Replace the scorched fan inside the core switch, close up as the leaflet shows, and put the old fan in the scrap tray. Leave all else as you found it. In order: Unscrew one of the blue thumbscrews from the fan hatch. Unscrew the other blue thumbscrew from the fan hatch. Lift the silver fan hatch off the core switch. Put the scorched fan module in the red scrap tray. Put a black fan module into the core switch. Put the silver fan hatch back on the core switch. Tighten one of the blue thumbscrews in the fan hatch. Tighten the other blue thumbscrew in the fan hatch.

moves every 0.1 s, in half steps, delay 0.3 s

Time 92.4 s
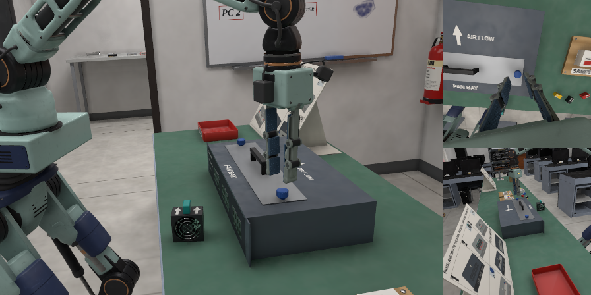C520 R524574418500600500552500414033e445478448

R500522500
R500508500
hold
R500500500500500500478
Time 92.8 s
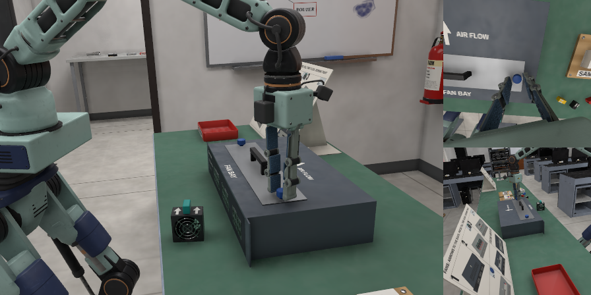C520 R524582417500600500552500414032e447481447

hold
hold
hold
hold
hold
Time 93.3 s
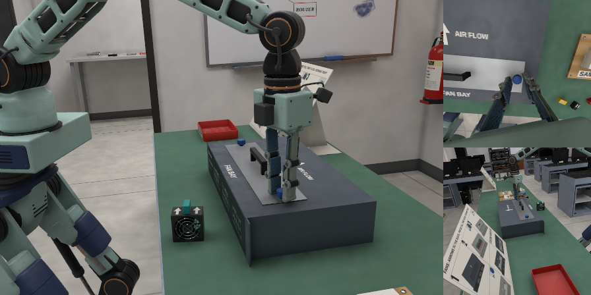C520 R524583417500600500552500414025e447481447

hold
hold
R500500500500454500500
R500500500500410502500
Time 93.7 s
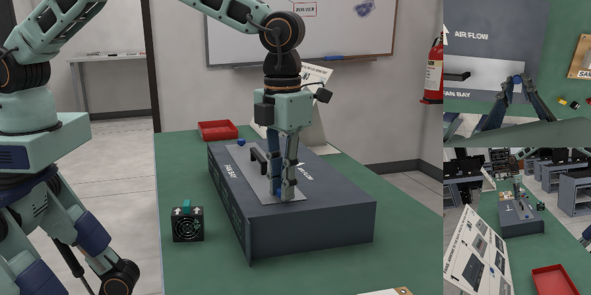C520 R524583417500600500552500414020e447481447

R498500500500394502500e490504473
R498500500500394502500
R498500502500392502500
R498500502500394502500
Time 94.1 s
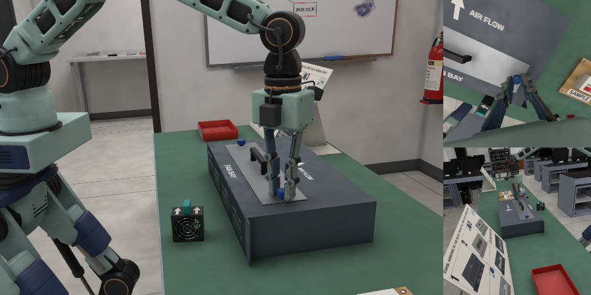C520 R524583417500600500588500453020e446482444

R496500503500392502500
R496500501501394504500
R496502501501394504500e492514473
R496502501501394504500
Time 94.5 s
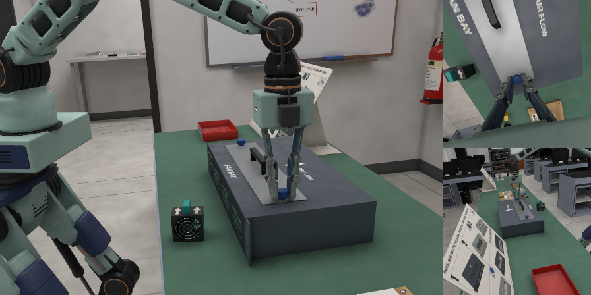C520 R524583417501600499595499532020e444482440

R496502501501394504500
R494502501499394504500
R494502501499392504500
R494502501499394504500e495516479
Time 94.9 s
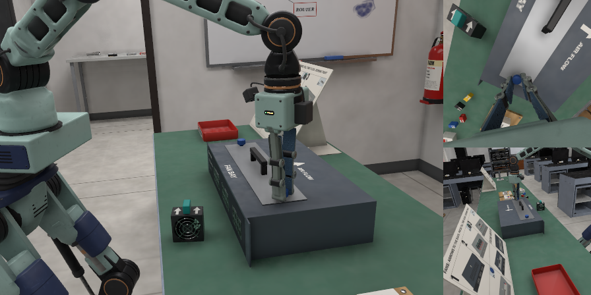C520 R525583417501600500551499586020e442484435

R494502499499394504500
R494502499499394504500
R494502499498392502500
R494502499500394502500
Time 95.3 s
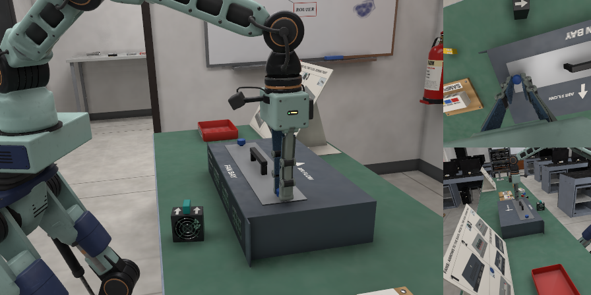C520 R525582417501600500472500596020e441486431

R495504497500394502500e495518479
R495504497498392502500
R495504497498394502500
R495504497501394504500
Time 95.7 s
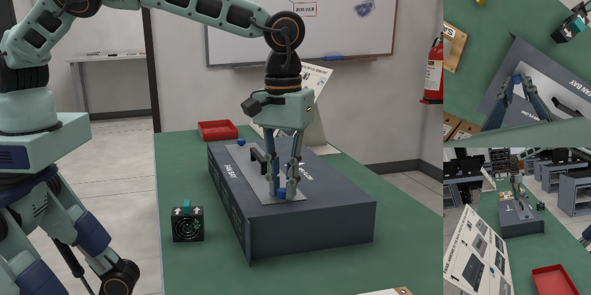C520 R525582418501600500411501545020e439489427

R497504496501392504500e497524482
R497504496498402502500
R497504496498438502500
hold
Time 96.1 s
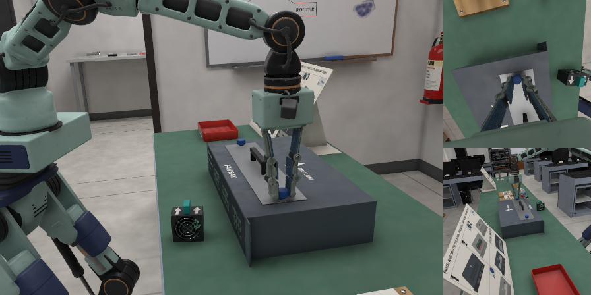C520 R524582418501600500410501456020e438493423

hold
hold
R500504498498500502513
hold
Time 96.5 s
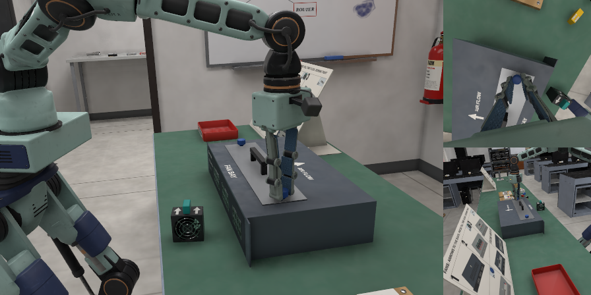C520 R524582418501600500426501433020e437494421

hold
hold
R500500500500510500500
R500500502500524500500
R500498502500548500500
